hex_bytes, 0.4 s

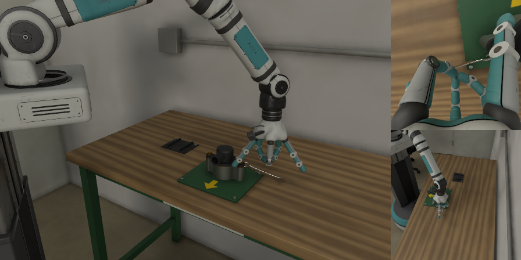R 225 478 902, -1 100 -7, 18 7 98, 3, tips 0 -9 130, 103 -33 138, 7 8 132, -7 8 131, -103 -33 138. Base. Camera 546, 0 37 93, 100 1 0

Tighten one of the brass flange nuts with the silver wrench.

7E4808801800800800FFF80083B8108427E67C57D87C48218247D38157BF7EC7C5800800800
